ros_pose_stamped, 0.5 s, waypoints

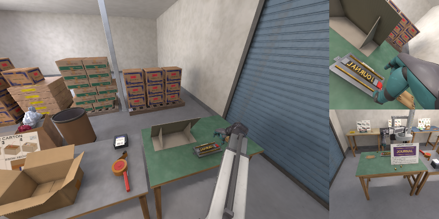R 529 -425 140, 0 0 -100, 100 1 0, 43, tips 15 5 122, 15 89 122, 6 37 86, -9 31 78, -18 32 70. Base. Camera 40 145 786, 83 -23 -51, -27 -96 0
pose: {position: {x: 0.5293, y: -0.4248, z: 0.1402}, orientation: {x: 0.702, y: 0.712, z: -0.001, w: 0.003}}
gripper: {position: 0.0434}
thumb: {thumb_x: 0.0148, thumb_y: 0.0046, thumb_z: 0.1220}
index: {index_x: 0.0151, index_y: 0.0895, index_z: 0.1221}
middle: {middle_x: 0.0064, middle_y: 0.0365, middle_z: 0.0863}
ring: {ring_x: -0.0088, ring_y: 0.0312, ring_z: 0.0784}
little: {little_x: -0.0181, little_y: 0.0321, little_z: 0.0700}
base: {forward: 0.0000, left: 0.0000, turn_left: 0.000}

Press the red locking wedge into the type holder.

finished: true
